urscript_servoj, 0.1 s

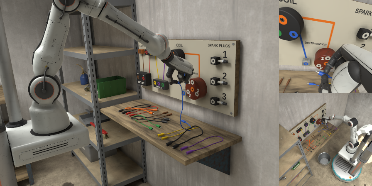R joints 15 15 110 46 24 -37, 709 -56 1006, 16 37 -91, 94 -34 2, 0, tips 25 53 155, 26 78 157, 9 64 89, -15 61 79, -31 59 72. Torso joints 512. Base. Camera -118 -1049 1315, 49 83 -26, 85 -52 -7
servoj([0.2701, 0.2565, 1.9168, 0.7971, 0.4225, -0.6540])
rq_move(255)
set_thumb([0.025, 0.053, 0.155])
set_index([0.026, 0.078, 0.157])
set_middle([0.009, 0.064, 0.089])
set_ring([-0.015, 0.061, 0.079])
set_little([-0.031, 0.059, 0.072])
set_torso([0.512])
set_base([0.000, 0.000, 0.0000])

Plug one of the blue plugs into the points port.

servoj([0.2785, 0.1875, 1.8833, 0.5832, 0.4688, -0.4446])
set_thumb([0.028, 0.077, 0.140])
set_index([0.031, 0.055, 0.142])
set_ring([-0.015, 0.062, 0.079])
set_little([-0.030, 0.059, 0.072])
set_base([0.000, 0.000, 0.0001])
